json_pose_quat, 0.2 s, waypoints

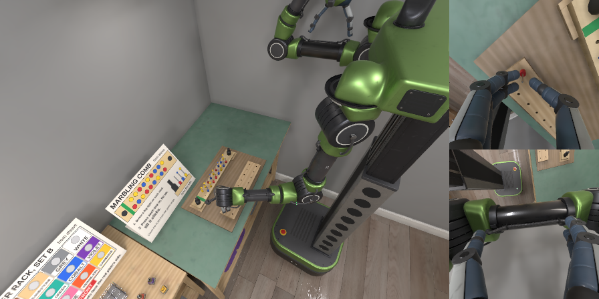R 260 -219 1526, 0 0 -100, 100 0 0, 126, tips 0 -75 146, 12 74 147, -12 74 147. L 433 404 873, -1 0 -100, 81 -59 -1, 15, tips 0 17 146, 12 -15 147, -12 -15 146. Base. Camera 77 759 1898, 42 -50 -76, -83 -55 -9
{"right": {"position": [0.260, -0.219, 1.526], "rotation": [0.000, -0.707, -0.707, 0.001], "gripper": 0.126, "thumb": [0.000, -0.075, 0.146], "index": [0.012, 0.074, 0.147], "middle": [-0.012, 0.074, 0.147]}, "left": {"position": [0.433, 0.404, 0.873], "rotation": [0.002, -0.890, -0.455, 0.003], "gripper": 0.015, "thumb": [0.000, 0.017, 0.146], "index": [0.012, -0.015, 0.147], "middle": [-0.012, -0.015, 0.146]}, "base": [0.000, 0.000, 0.000]}

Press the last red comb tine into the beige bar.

{"left": {"position": [0.433, 0.404, 0.843], "rotation": [-0.002, -0.892, -0.451, -0.003], "index": [0.012, -0.016, 0.147], "middle": [-0.012, -0.016, 0.146]}, "base": [0.000, 0.000, -0.001]}
